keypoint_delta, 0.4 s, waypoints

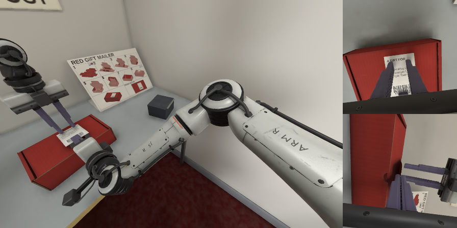R -338 333 254, -81 16 57, -13 -99 9, 0. L -409 323 305, 0 100 0, 56 0 83, 29. Base. Head -9 40. Camera 432, 0 65 76, 100 0 0

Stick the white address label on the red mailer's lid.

R500499500502515498499486500 L500519500501499500501500500 B500500500
